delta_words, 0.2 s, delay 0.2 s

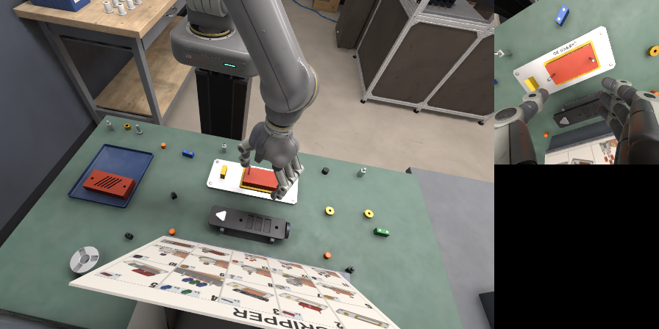R 93 522 356, -1 100 1, 80 1 -61, 95, tips 0 -64 176, 30 53 178, 0 54 178, -30 54 178. Base. Camera 641, 7 80 59, 100 -9 0

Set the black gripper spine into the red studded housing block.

R left 21 down 23 near 63 cw 39 close 21t500514500i500493500m500492500r500492500
